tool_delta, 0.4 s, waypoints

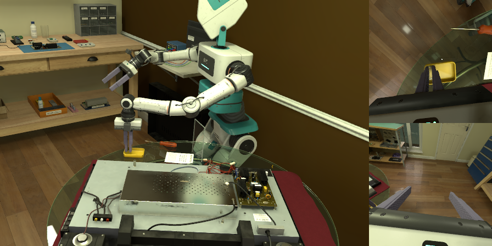R -379 622 1803, -72 57 -39, -47 0 88, 128. L -230 867 1532, 0 100 0, 100 0 1, 10. Base. Camera 888, 3 42 91, 100 -6 0

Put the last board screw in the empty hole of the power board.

L500501500500500500490 B500500500
